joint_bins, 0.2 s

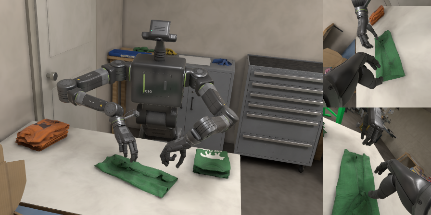R joints 85 39 -89 107 47 -45 44, 543 -38 853, 18 14 -97, 76 61 23, 60, tips 15 5 125, 24 78 125, 6 81 125, -10 40 66, -22 39 60. L joints 73 29 -49 64 95 -88 -70, 583 153 871, 6 -6 -100, 11 99 -6, 29, tips 15 -25 124, 24 -69 125, 6 -69 125, -10 -40 66, -21 -39 60. Torso joints 220. Base. Camera 1758 217 1590, -92 -10 -37, -13 99 7

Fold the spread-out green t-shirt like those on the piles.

135 117 125 111 149 133 107 110 128 134 128 128 126 128 128 123 128 128 128 128 128 128 128 128 129 127 128 129 124 126 78 128 128 128 128 128 128 128 128 128 128 128 128 128 128 128 128 128 128 128
